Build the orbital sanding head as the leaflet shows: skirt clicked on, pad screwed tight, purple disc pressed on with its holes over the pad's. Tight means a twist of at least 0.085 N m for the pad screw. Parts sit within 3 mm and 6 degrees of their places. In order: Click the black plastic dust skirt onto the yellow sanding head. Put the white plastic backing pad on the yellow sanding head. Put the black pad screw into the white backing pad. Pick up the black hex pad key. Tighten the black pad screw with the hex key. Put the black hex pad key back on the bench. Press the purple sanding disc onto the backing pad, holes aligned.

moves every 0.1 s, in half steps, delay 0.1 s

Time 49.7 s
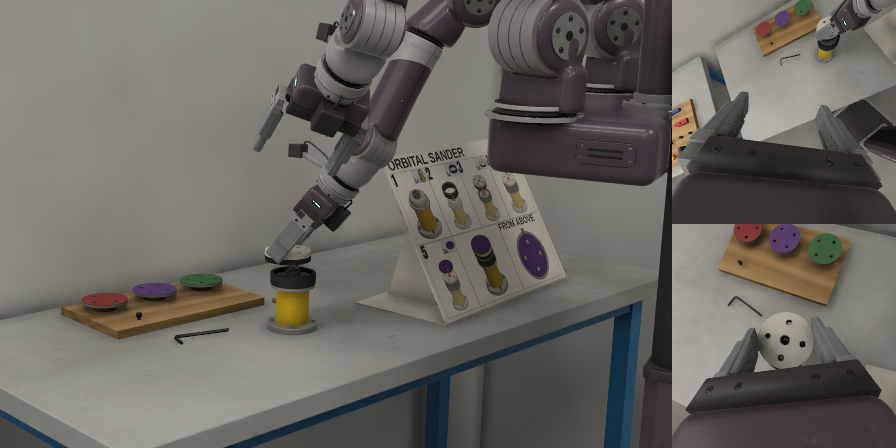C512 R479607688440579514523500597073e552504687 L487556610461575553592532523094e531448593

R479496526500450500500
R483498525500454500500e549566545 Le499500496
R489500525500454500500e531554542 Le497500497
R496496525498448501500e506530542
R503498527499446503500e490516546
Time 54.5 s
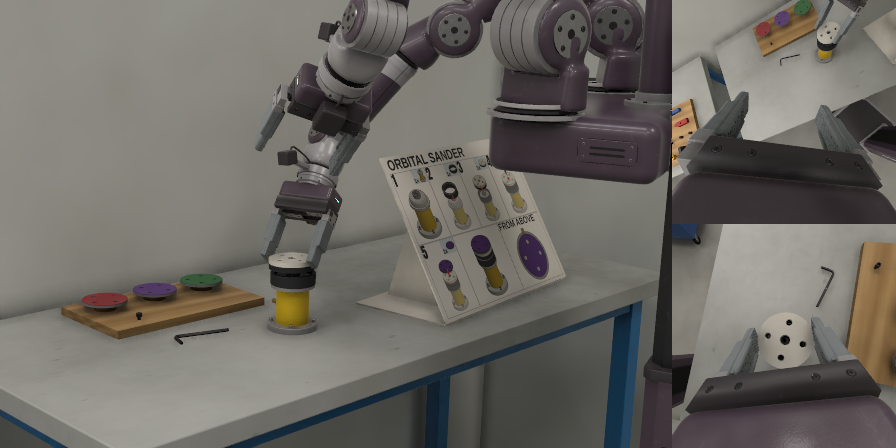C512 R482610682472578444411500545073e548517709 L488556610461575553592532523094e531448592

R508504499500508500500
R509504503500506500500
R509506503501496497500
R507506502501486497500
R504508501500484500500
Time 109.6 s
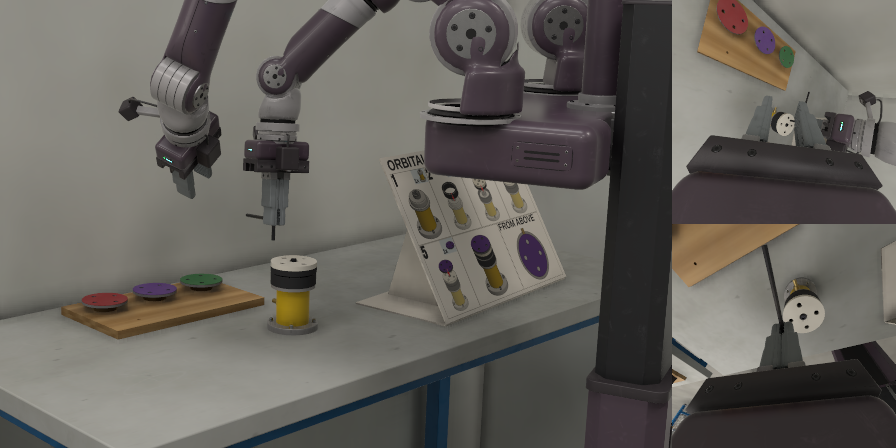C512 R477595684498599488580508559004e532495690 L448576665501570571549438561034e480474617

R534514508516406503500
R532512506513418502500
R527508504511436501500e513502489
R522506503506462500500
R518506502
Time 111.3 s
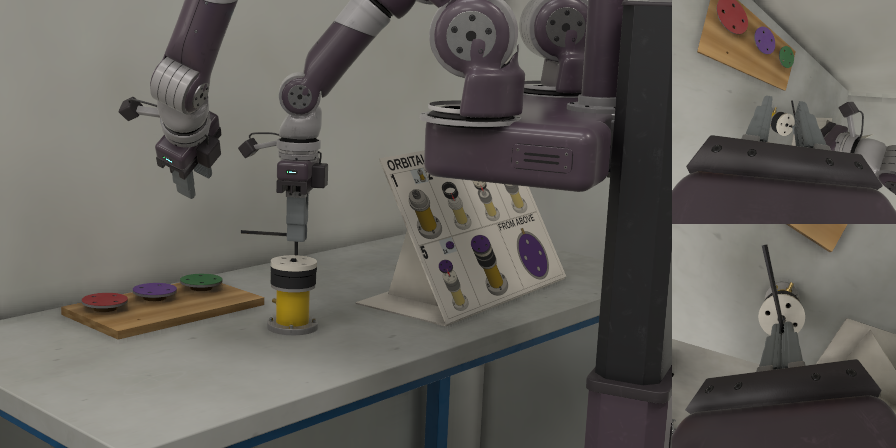C512 R486602684500600500519500598004e536496686 L448576665501570571549438561034e480474617

R502508499
hold
R503506501
hold
hold
R503502501501502502500
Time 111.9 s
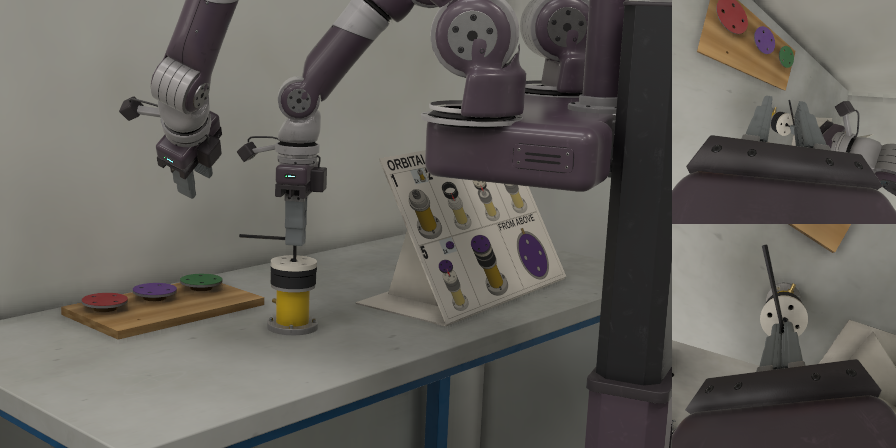C512 R485603684500600500519500598004e535497686 L448576665501570571549438561034e480475617

R503500501501512502500
R502500499500550500500
R502500499500590500500
R502500499501610502500
R503500501501616502500e500504500
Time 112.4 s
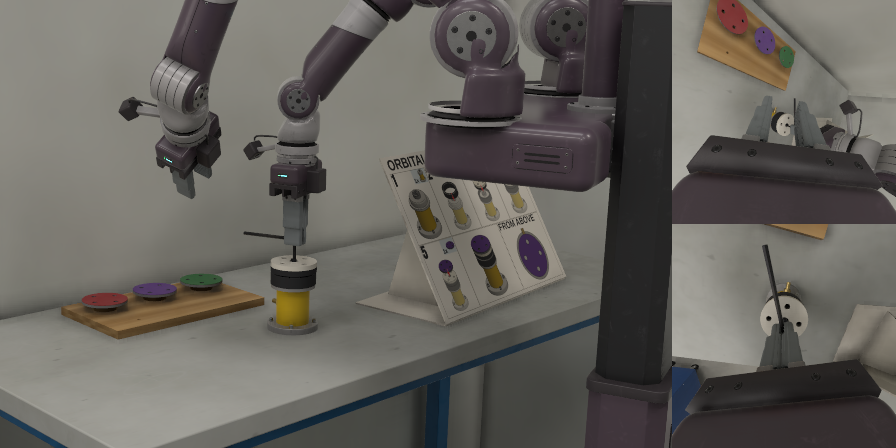C512 R485603684500600500550500586004e535497686 L448576665501570571549438561034e480474617

R503500501501616502500
R503500501498616501500
R502500499498616501500
R502500499500616500500e500508500 Le496502501
R502500499500614500500
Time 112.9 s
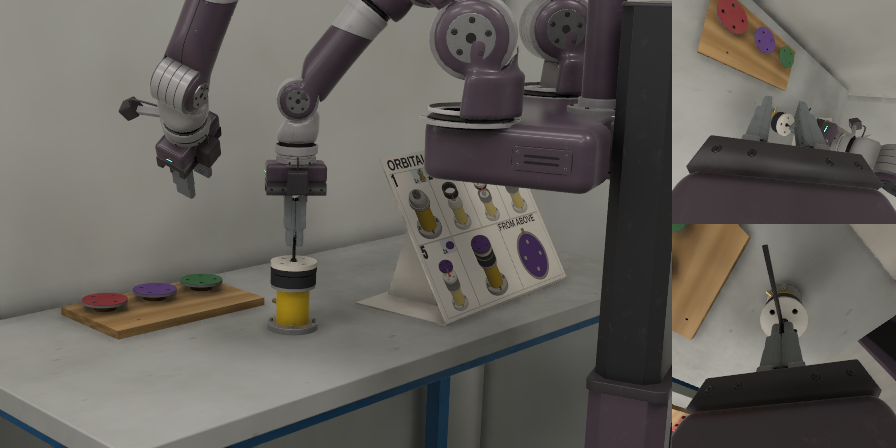C512 R485603684499600501600501500004e534497686 L448576665501570571549438561034e480474617

R502500499498614501500
R503500501498614501500
R504500501500616500500
R504500501500616500500
R504500501500616500500e501506502 Le496502501
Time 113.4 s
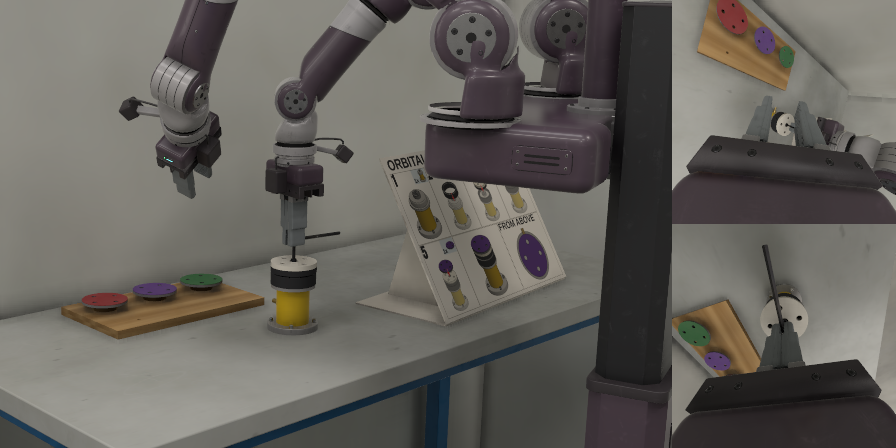C512 R485603684501600501552500414004e534498686 L448576665501570571549438561034e480474617

R504502501498616501500
R504502501499614503500
R504502501501616502500
R504502501500616500500
R504502501498616501500
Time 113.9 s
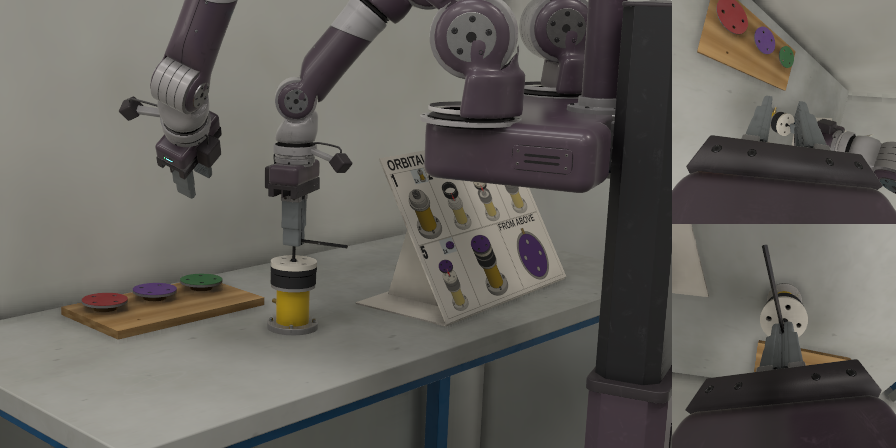C512 R485603684500600500452500412004e534498686 L448576665501570571549438561034e480474617

R504502501498616501500e503506503 Le498502501
R504502501498616501500
R504502501500614500500
R506502500500616500500
R506502498501614502500
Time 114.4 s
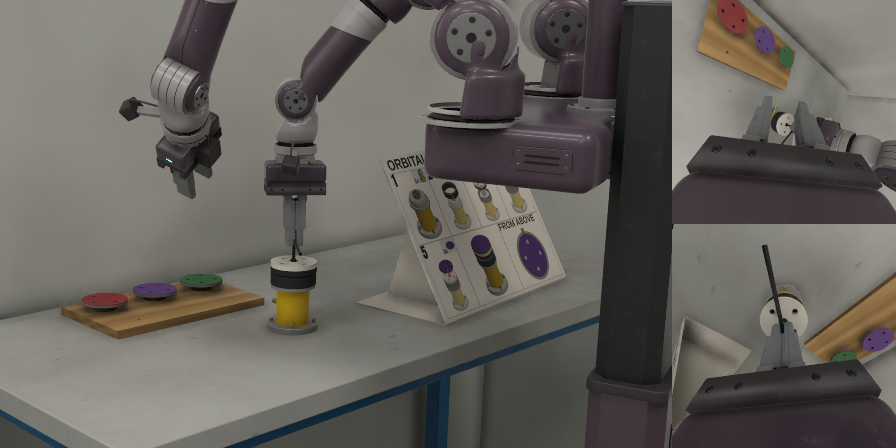C512 R485603684500600499400500497004e534498687 L448576665501570571549438561034e480474617

R506502498501616502500
R506502498498616501500e502506499 Le498502501
R504502499498616501500
R504502499500606500500
R504502499500570500500
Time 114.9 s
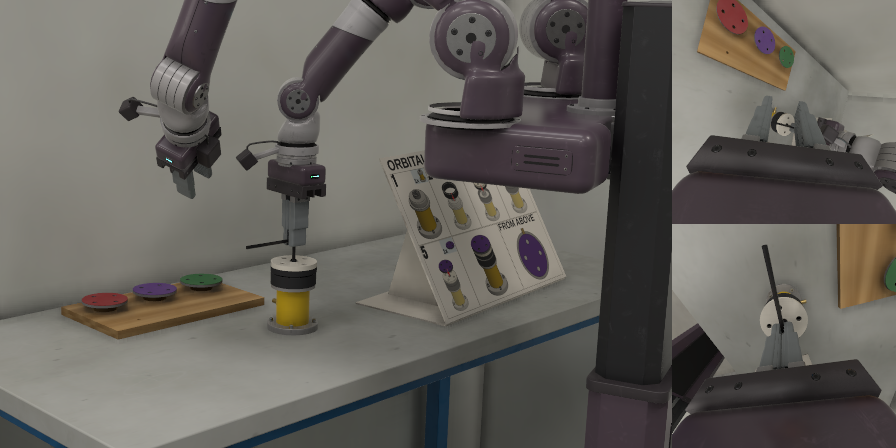C512 R485603684499600499446500584004e535497687 L448576665501570571549438561034e480474617

R504502499500528500500
hold
hold
R504494501
R504488501498496501500
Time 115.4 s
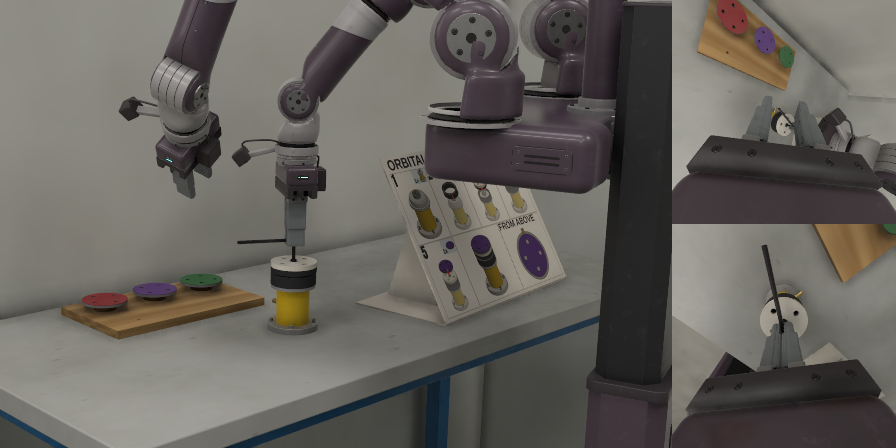C512 R485603684499600500475500597004e535497686 L448576665501570571549438561034e480474617

R502488499498488501500
R502492499500474500500
R500496500500438500500
R501498502500406500500e501506502 Le496502501
R503500501500390500500
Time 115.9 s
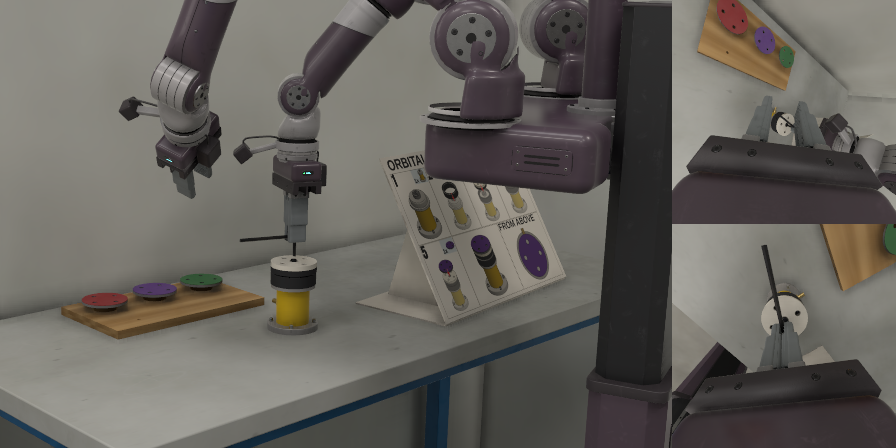C512 R485602684499600499454500589004e535496686 L448576665501570571549438561034e480474617

R503500501500386500500
R502498499500386500500
R503498501499384498500
R503500501499384498500e498506501 Le496502501
R503500501499384498500
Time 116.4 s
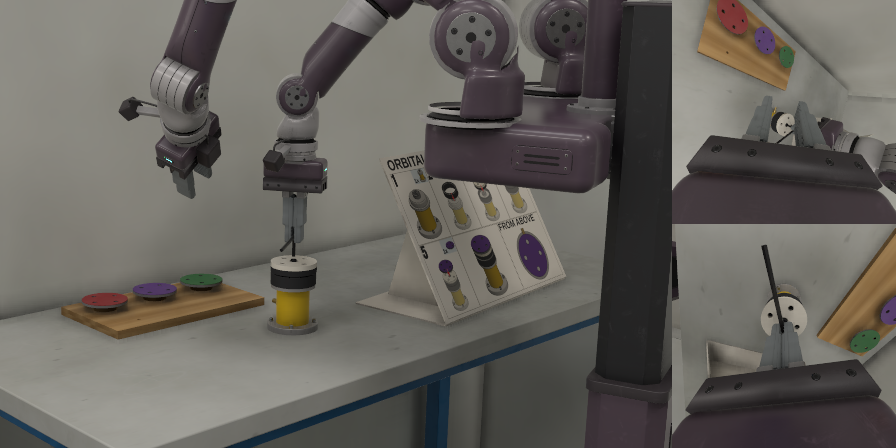C512 R485602684500600499400500508004e535496686 L448576665501570571549438561034e479474617

R502498499500386500500
R502498499500384500500
R502498499500384500500e502504499 Le496502501
R504498501499386498500
R503498501500386500500
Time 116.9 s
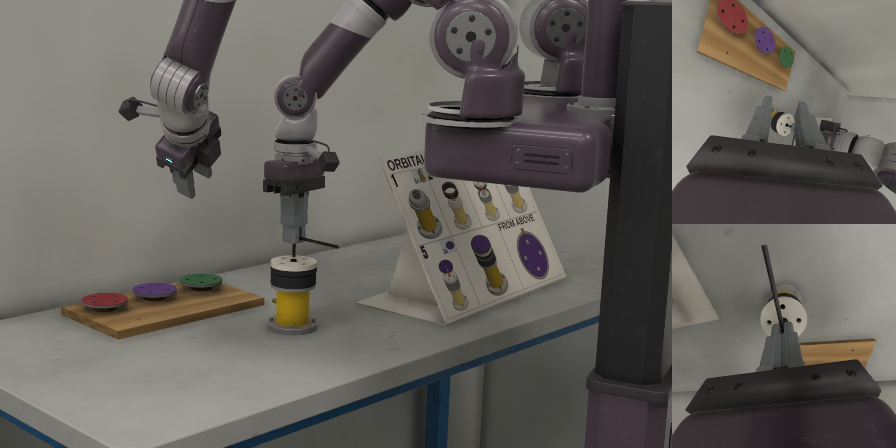C512 R485602684501600500443500418004e535497686 L448576665501570571549438561034e479474617

R503500501500386500500
R502500499500386500500
R504500499500386500500e500502500
R504498501500384500500
R504498501502384499500
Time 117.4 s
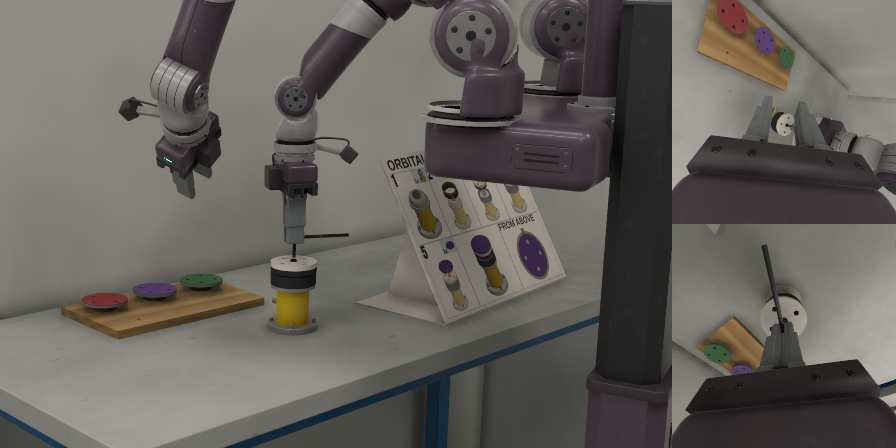C512 R485602684500600500541500409004e535497686 L448576665501570571549438561034e479474617

R503498501502386499500e502504499 Le496502501
R503500501499386498500
R503498501499384498500
R503498501500386500500
R504498501500386500500
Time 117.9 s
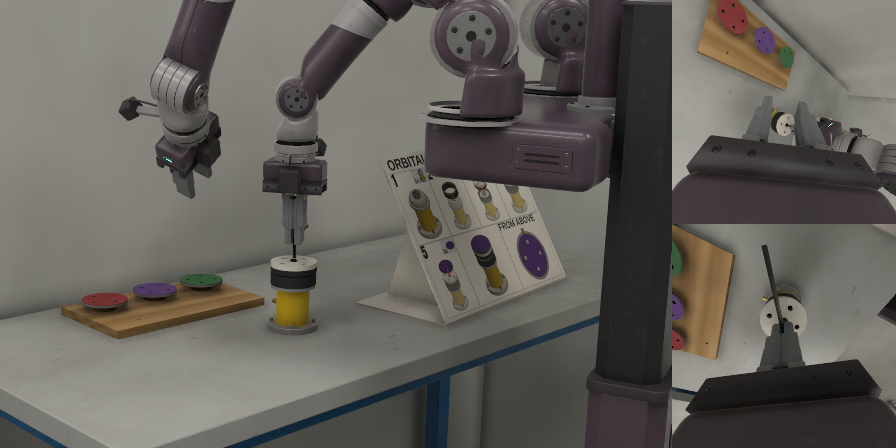C512 R485602684500600501599500490004e535497686 L448576665501570571549438561034e479474617

R504498501500392500500e504504501 Le498502501
R503498501500430500500 Le508502499
hold
hold
hold
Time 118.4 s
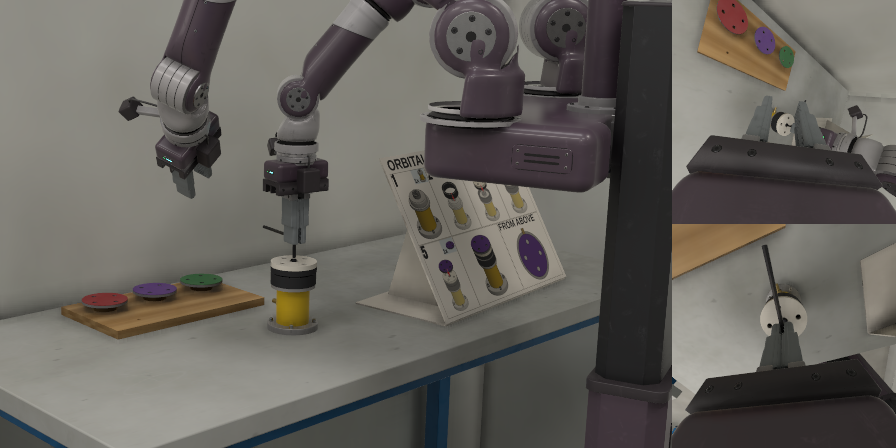C512 R485602684500600501582500558004e535497686 L448576665501570571549438561034e479474617

R502504499500498500500
R502508499498500501500
R502506499498510501500
R503502501500526500500
R502500499500560500500
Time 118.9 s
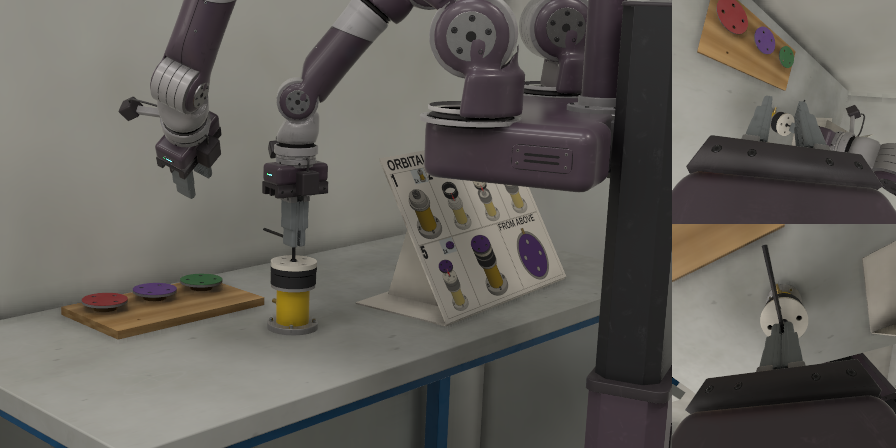C512 R485604684500600500584500554004e535498686 L448576665501570571549438561034e479474617

R502498499501592502500
R502498499501610502500
R502498499498616501500
R502498499498616501500
R502498499500616500500e503506501 Le496502501
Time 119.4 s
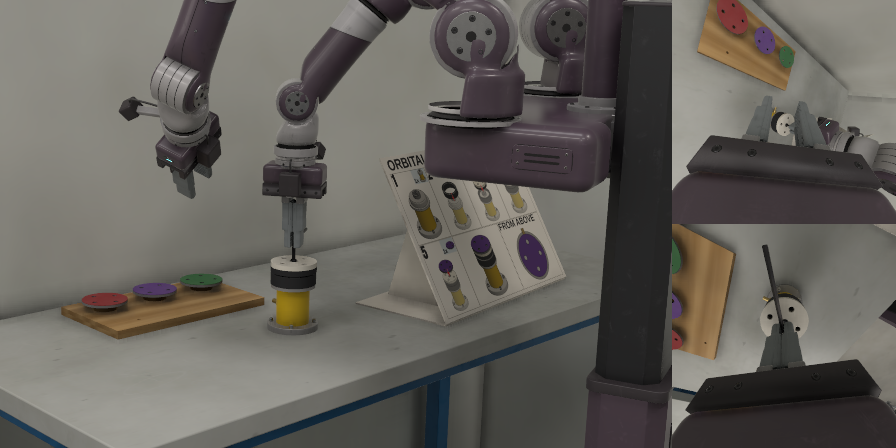C512 R485604684500600501596500470004e534498686 L448576665501570571549438561034e479474617

R502498499500614500500
R502498499501614502500
R504498499499616503500
R504498499499616503500
R503500501498616501500
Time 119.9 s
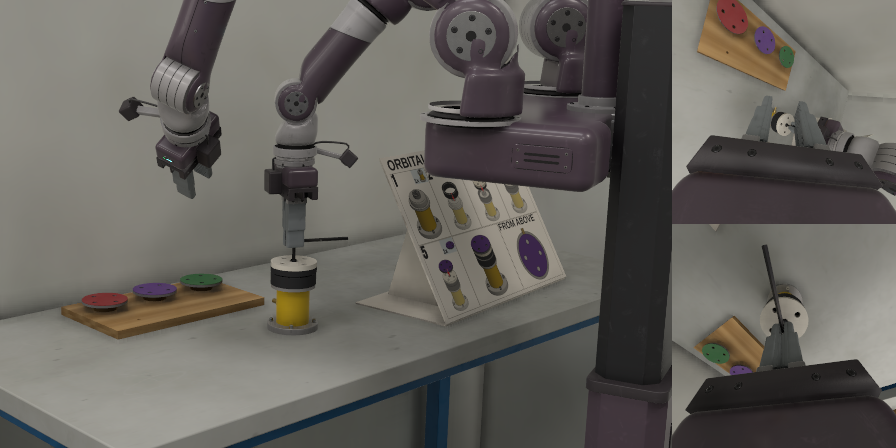C512 R485604684500600501523501403004e534498686 L448576665501570571549438561034e479474617

R503500501498616501500
R504500501498616501500e501506504
R504500499501616502500
R504500499500616500500
R504500499498616501500
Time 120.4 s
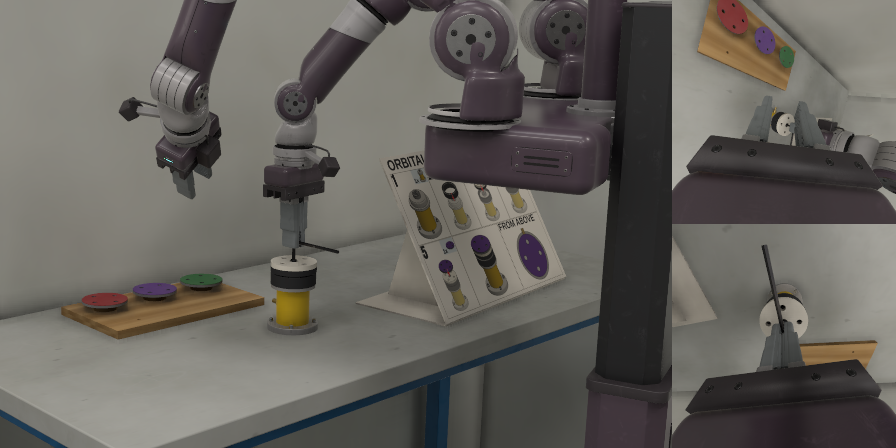C512 R485604684501600501428501431004e534498686 L448576665501570571549438561034e479474617

R504500499498616501500
R504500499501616502500e503504501 Le496502501
R504500499501616502500
R504500499499616503500
R504500499498614501500
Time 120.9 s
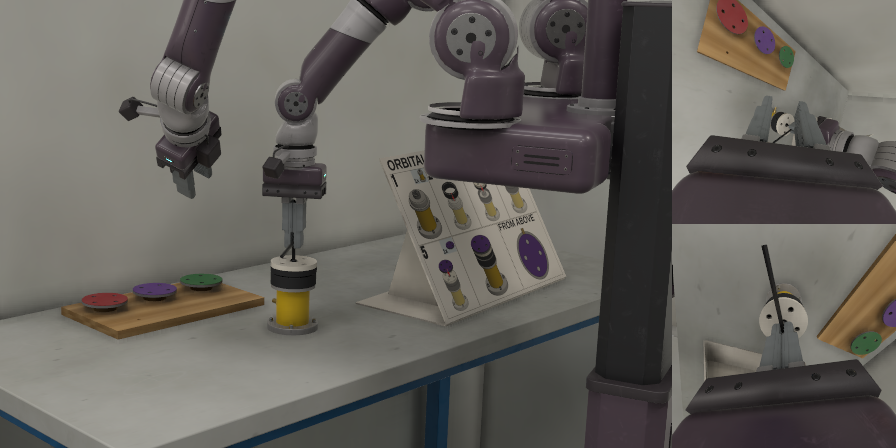C512 R485604684500600500404500528004e534498686 L448576665501570571549438561034e479474617

R504500499498614501500
R504500499501614502500
R504500499501608502500e504504499 Le498502501
R502500499500570500500
R502500499498528501500
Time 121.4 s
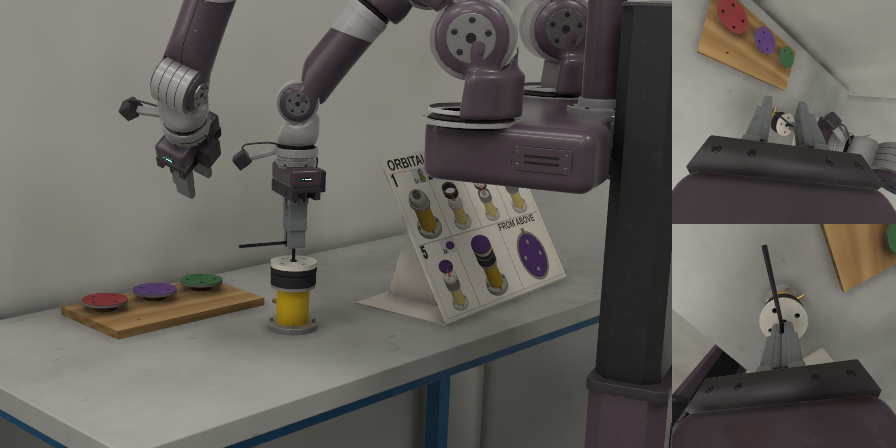C512 R485604684500600500469500595004e534498686 L448576665501570571549438561034e479474617

hold
hold
R502490499500500500500
R504484499500494500500
R504486499500462500500
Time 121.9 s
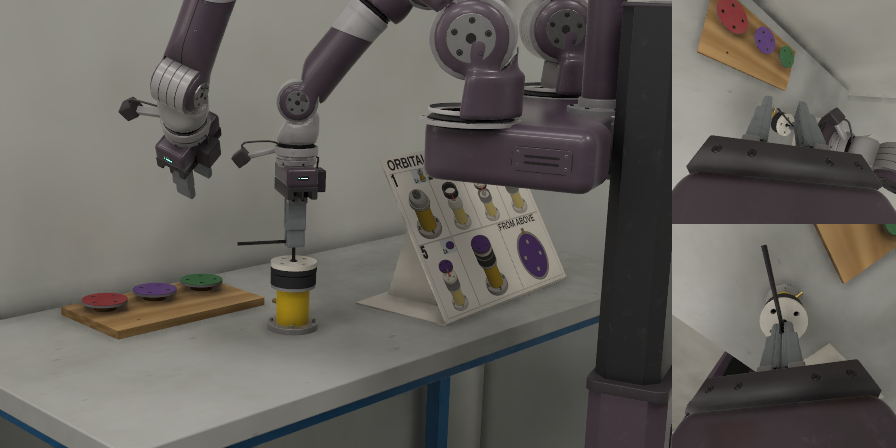C512 R485603684500600500474500597004e535498686 L448576665501570571549438561034e479474617

R503494501500426500500
R503498501499402498500
R503498501499392498500
R501498502500388500500e503506501 Le496502501
R500498500498384501500
